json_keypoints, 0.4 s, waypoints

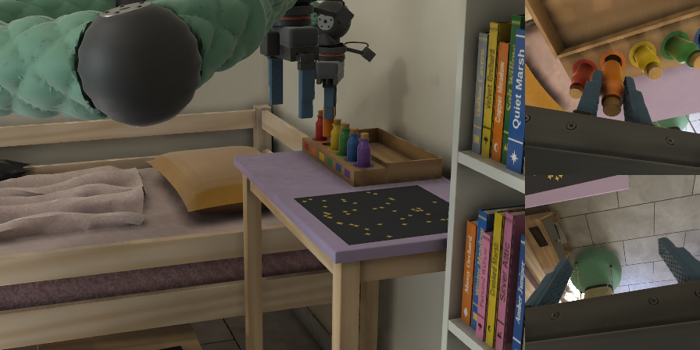R 663 -330 1016, 0 0 -100, 0 -100 0, 110. L 960 153 888, 0 0 -100, -55 -83 0, 26. Base. Camera 194 -1469 1249, 33 90 -27, 94 -35 -1
{"right": {"points": [663.4, -330.4, 1136.0, 663.1, -265.2, 1016.1, 663.1, -395.2, 1015.9]}, "left": {"points": [960.2, 152.9, 1008.1, 947.2, 133.5, 888.2, 972.9, 172.1, 888.1]}, "base": [0.0, 0.0, 0.000]}

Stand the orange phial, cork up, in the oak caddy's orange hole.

{"right": {"points": [663.3, -330.4, 1135.9, 663.1, -265.3, 1016.0, 663.1, -395.3, 1015.9]}, "left": {"points": [960.1, 150.8, 999.7, 949.9, 135.4, 879.7, 970.2, 165.8, 879.7]}}
